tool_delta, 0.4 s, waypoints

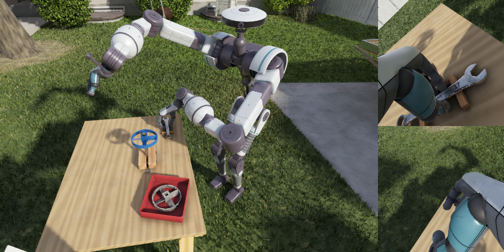R -506 543 1023, -47 82 -33, -41 13 90, 30, tips 24 23 135, 24 93 137, 9 54 93. L -142 885 1215, -2 100 -7, 99 3 14, 18, tips 21 -38 153, 29 -77 154, 5 -77 154. Base. Camera 1786, 0 59 81, 100 -1 0

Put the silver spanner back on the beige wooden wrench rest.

R500500500500500500501t500500500i500500500m500500500 L494501457502501500523t500513500i500487500m500487500
